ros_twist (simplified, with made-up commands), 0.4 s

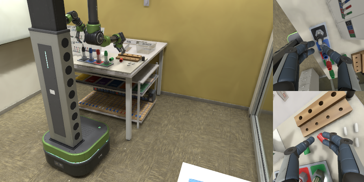R 537 -140 862, 56 7 -83, -26 -93 -26, 20, tips 0 -19 145, 12 18 147, -12 18 147. L 399 187 951, 0 0 -100, 91 -42 0, 20, tips 0 19 146, 12 -18 147, -12 -18 147. Base. Camera -1124 -1146 1437, 80 40 -45, 46 -89 2

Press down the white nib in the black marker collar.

right_twist: {linear: {x: 0.019, y: -0.145, z: -0.049}, angular: {x: -0.05, y: 0.69, z: 0.04}}
right_gripper: {position: 0.021}
right_thumb: {thumb_x: 0.000, thumb_y: 0.000, thumb_z: 0.000}
right_index: {index_x: 0.000, index_y: 0.000, index_z: 0.000}
right_middle: {middle_x: 0.000, middle_y: 0.000, middle_z: 0.000}
left_twist: {linear: {x: 0.001, y: -0.001, z: 0.001}, angular: {x: 0.00, y: 0.00, z: 0.00}}
left_gripper: {position: 0.020}
left_thumb: {thumb_x: 0.000, thumb_y: 0.000, thumb_z: 0.000}
left_index: {index_x: 0.000, index_y: 0.000, index_z: 0.000}
left_middle: {middle_x: 0.000, middle_y: 0.000, middle_z: 0.000}
cmd_vel: {linear: {x: 0.000, y: 0.000}, angular: {z: 0.000}}
